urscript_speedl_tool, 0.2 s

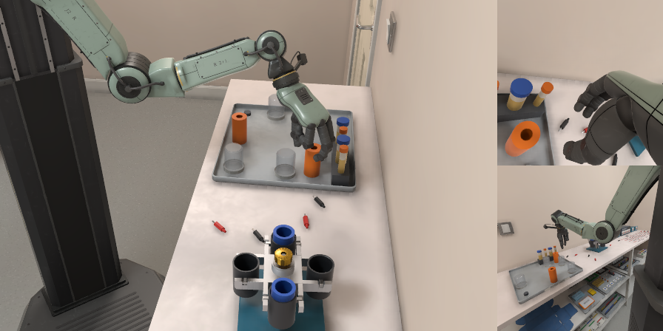R 151 745 1114, 0 100 -1, 67 0 -75, 55, tips 19 19 149, 31 93 150, 8 93 150, -13 49 79. Base. Camera 883, 0 58 81, 100 0 0

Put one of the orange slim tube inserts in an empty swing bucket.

speedl(in_tool([0.176, -0.119, 0.032, 0.00, 0.00, 0.00]), a=5)
rq_move(134)
set_thumb([0.000, 0.000, 0.000])
set_index([0.000, 0.000, 0.000])
set_middle([0.000, 0.000, 0.000])
set_ring([0.000, 0.000, 0.000])
set_base([0.000, 0.000, 0.00])
